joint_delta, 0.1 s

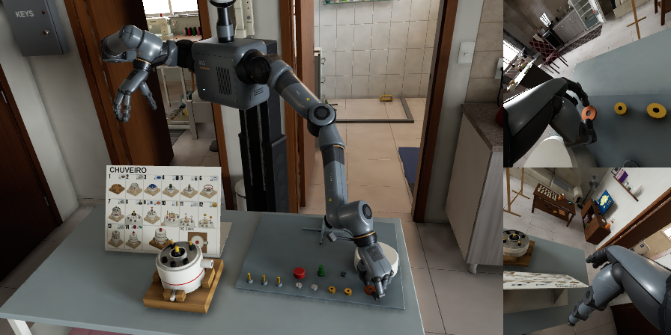R joints 93 48 -59 104 -111 94 -108, 505 25 1291, 0 0 -100, 100 0 0, 96, tips 17 -13 122, 29 106 123, 6 107 125, -18 107 121. L joints 5 65 -32 44 51 -27 60, 365 809 854, 0 0 -100, -41 -91 1, 13, tips 17 -25 107, 26 -66 109, 6 -44 66, -13 -42 59. Torso joints 805. Camera 1138 1142 1717, -63 -61 -48, -66 74 -8

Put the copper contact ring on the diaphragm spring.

R500501500501500500500500 L450543529586476474550487t500498499i500504499m500500500r500500500
